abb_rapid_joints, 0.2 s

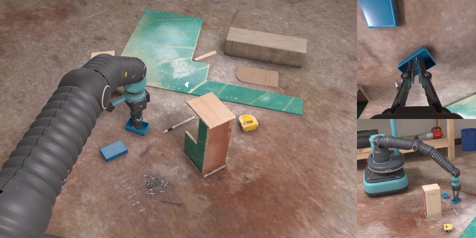R joints -46 85 41 0 54 47, 577 545 33, 0 0 -100, 0 100 0, 6. Torso joints 7. Camera 188 -277 982, 39 58 -72, 84 -54 3
MoveAbsJ [-46.5,85.3,41.0,0.0,53.5,46.6], vmax, fine, tool0;
g_MoveTo 6.4;
Set_torso [7.1];

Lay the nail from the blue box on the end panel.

MoveAbsJ [-46.3,87.3,38.5,0.1,54.0,46.5], vmax, fine, tool0;
g_MoveTo 8.2;
